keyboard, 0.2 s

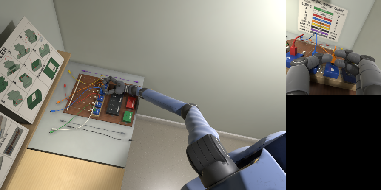R -137 1477 1045, -98 7 18, 16 -24 96, 5, tips 0 -14 159, 15 12 160, -15 14 161. Base. Camera 1557, 10 83 55, 99 -12 0

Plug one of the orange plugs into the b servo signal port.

> a1 f1 w1 x5 middle 0 -2 -1
